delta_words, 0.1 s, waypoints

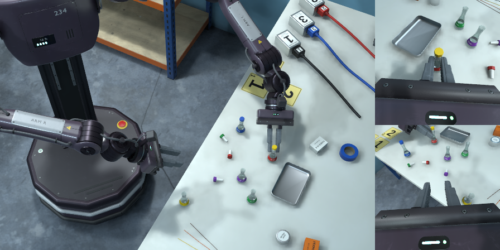R -39 1402 835, 80 58 17, 20 0 -98, 28. L 260 1483 918, -5 57 -82, -100 0 6, 12. Camera 1527, 0 83 56, 100 1 0

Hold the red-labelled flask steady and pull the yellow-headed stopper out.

R right 0 tipaway 0 L right 0 tipaway 1 close 12
